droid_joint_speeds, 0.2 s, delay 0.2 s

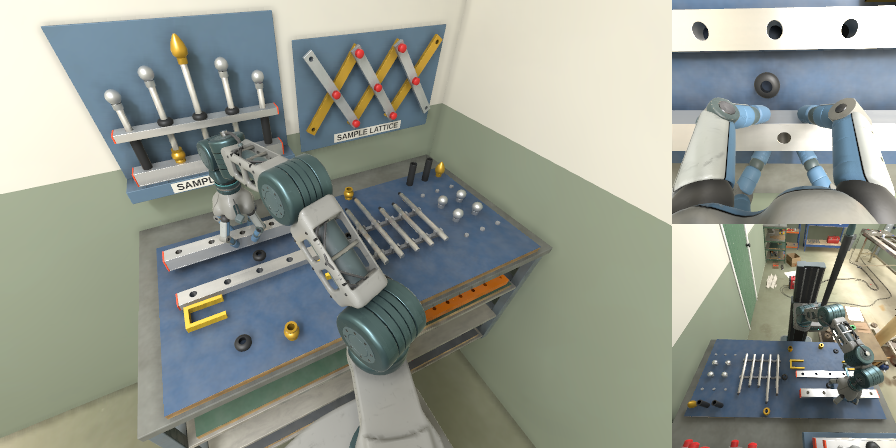R joints 17 -36 43 63 0 74 -26, 682 112 77, 0 0 -100, 70 71 0, 55, tips 0 -36 156, 36 0 157, 0 37 157, -37 0 157. Torso joints 586. Base. Head -25 43. Camera 16 129 683, 66 -31 -68, -42 -91 0

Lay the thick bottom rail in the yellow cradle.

[0.52, -0.73, -0.59, 0.81, 0.01, -0.22, 0.22, 0.75, 0.000, 0.000, 0.000, 0.000, 0.000, 0.000, 0.000, 0.000, 0.000, 0.000, 0.000, 0.000, 0.001, 0.000, 0.000, 0.00, 0.00, 0.00]
